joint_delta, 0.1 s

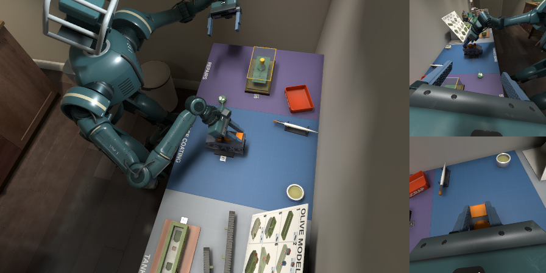R joints 71 34 -62 105 -144 89 57, 593 -143 914, 73 -3 -68, 0 -100 5, 34. L joints 49 55 -12 95 -54 88 -64, 450 246 1048, 11 -93 -34, -95 0 -32, 110. Torso joints 256. Base. Camera 690 -667 1849, -20 46 -87, 96 25 -9

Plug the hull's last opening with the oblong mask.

R501497518482542504493496 L500500501500500500500500 B500500500
